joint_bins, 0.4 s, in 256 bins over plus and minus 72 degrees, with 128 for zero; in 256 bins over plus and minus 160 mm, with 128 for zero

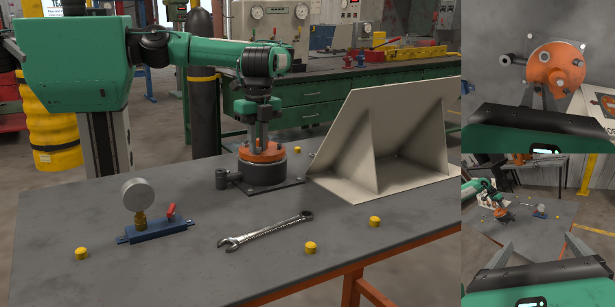R joints 69 48 -39 141 -102 73 34, 444 -82 336, 47 71 -53, 82 -58 -4, 110. L joints 47 80 -43 106 -95 95 -138, 493 520 109, 1 -1 -100, -34 94 -1, 18. Torso joints 649. Base. Camera 1394 374 426, -94 8 -35, 9 100 -2

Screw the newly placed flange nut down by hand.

128 128 128 128 128 128 128 255 128 128 128 128 128 128 87 77 128 128 128 128
